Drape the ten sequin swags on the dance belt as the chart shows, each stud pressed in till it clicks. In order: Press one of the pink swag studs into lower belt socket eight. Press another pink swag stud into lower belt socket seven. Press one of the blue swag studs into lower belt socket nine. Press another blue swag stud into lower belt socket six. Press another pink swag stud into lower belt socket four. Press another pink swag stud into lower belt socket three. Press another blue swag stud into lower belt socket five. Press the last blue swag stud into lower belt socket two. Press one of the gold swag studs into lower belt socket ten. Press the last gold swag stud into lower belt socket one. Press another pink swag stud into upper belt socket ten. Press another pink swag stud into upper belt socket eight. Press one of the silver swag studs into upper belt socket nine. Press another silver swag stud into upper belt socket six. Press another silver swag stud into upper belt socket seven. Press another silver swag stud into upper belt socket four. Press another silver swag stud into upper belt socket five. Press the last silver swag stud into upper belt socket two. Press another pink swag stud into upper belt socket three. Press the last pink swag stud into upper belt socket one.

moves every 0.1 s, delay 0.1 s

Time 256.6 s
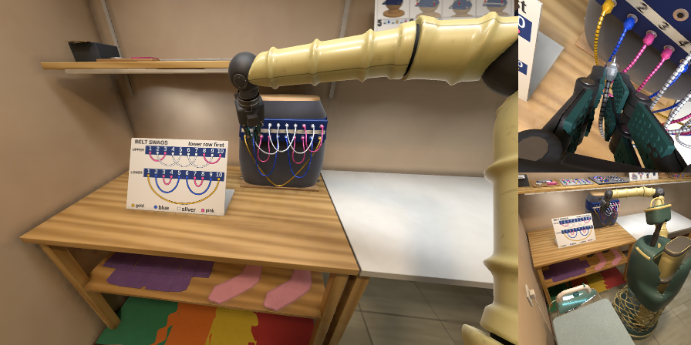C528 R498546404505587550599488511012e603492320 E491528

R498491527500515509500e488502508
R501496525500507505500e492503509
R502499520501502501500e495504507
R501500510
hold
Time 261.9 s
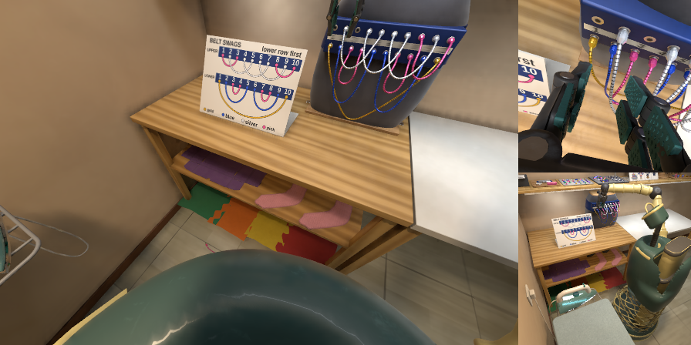C550 R560527402522590539590497457040e622481286 E512550

R460522454485492501500e495498502
R457522456484491501500e491499508
R452522459484490501500e486501514
R450522463483489502500e482503520
R450520467483489503500e480506524
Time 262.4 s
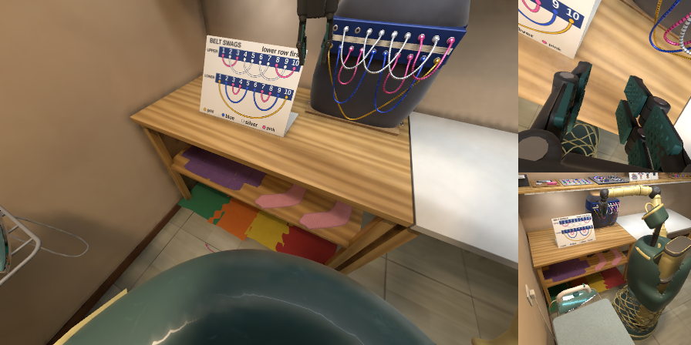C550 R537538378516597517596489475040e618479288 E512550

R453518471484490503500e480507525
R464514478487492503500e483507520
R477509487492495502500e490506513
R489505494
R497502498498500501500
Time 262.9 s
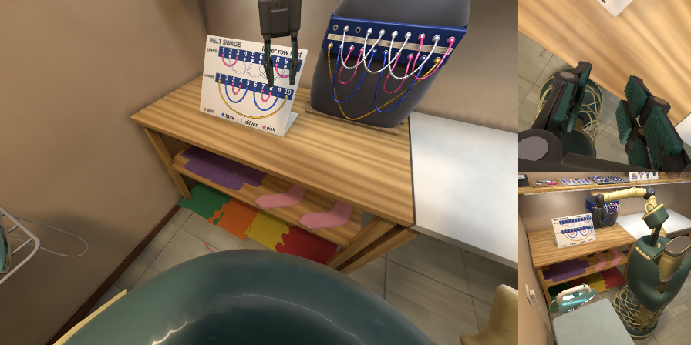C550 R518545367511599498599489491040e609481298 E512550

R499500499499500501500
hold
hold
B500500506
B500500517
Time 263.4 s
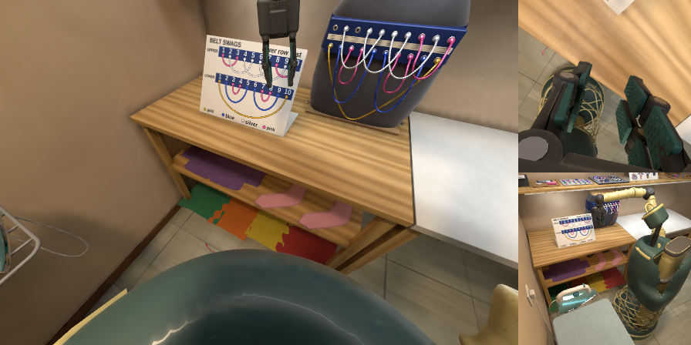C550 R517545366510599497599489491040e609482298 E512550

B500500530
R498500501 B500500541
B500500551
R498500500 B500500560
B500500567
